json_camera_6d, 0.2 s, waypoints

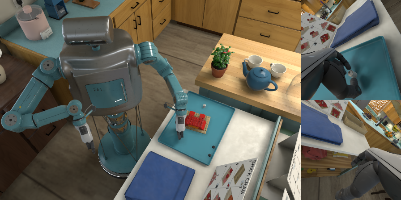R -302 229 1309, 6 63 78, 34 72 -60, 54, tips 15 0 124, 16 95 125, 6 43 74. L 168 202 1491, 6 65 76, -4 -76 65, 16, tips 17 -25 107, 17 -68 108, 6 -43 75. Base. Camera 2130, -6 -62 -78
{"right": {"position": [-0.302, 0.229, 1.309], "rotation": [0.937, -0.304, 0.173, 0.344, 0.719, -0.604], "gripper": 0.054, "thumb": [0.015, 0.000, 0.124], "index": [0.016, 0.095, 0.125], "middle": [0.006, 0.043, 0.074]}, "left": {"position": [0.168, 0.202, 1.491], "rotation": [-0.997, 0.071, 0.015, -0.045, -0.760, 0.649], "gripper": 0.016, "thumb": [0.017, -0.025, 0.107], "index": [0.017, -0.068, 0.108], "middle": [0.006, -0.043, 0.075]}, "base": [0.000, 0.000, 0.000]}

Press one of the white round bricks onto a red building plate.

{"right": {"position": [-0.302, 0.229, 1.309], "rotation": [0.937, -0.304, 0.173, 0.345, 0.719, -0.603], "gripper": 0.055, "thumb": [0.015, -0.001, 0.124], "index": [0.016, 0.095, 0.125], "middle": [0.006, 0.043, 0.074]}, "left": {"position": [0.168, 0.202, 1.491], "rotation": [-0.997, 0.071, 0.017, -0.044, -0.759, 0.650], "gripper": 0.013, "thumb": [0.017, -0.028, 0.107], "index": [0.017, -0.065, 0.108], "middle": [0.006, -0.043, 0.074]}, "base": [0.000, 0.000, 0.000]}
